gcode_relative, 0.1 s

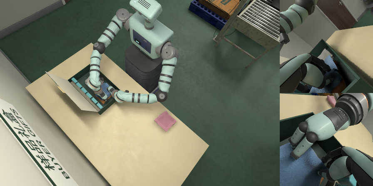R 565 42 55, 1 -26 -97, 0 97 -26, 5, tips 16 30 105, 24 47 104, 4 48 105. L 488 42 55, 0 -26 -97, 0 97 -26, 3, tips 14 -33 103, 20 -49 105, 3 -50 105. Base. Camera 779 524 1257, -34 -23 -91, -69 72 7

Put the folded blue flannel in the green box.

T1 G91 G1 X0.3 Y2.4 Z0.0 A0.7 B0.1 C0.0 S0.0
T2 G91 G1 X0.0 Y0.0 Z0.0 A0.0 B0.0 C0.0 S0.0
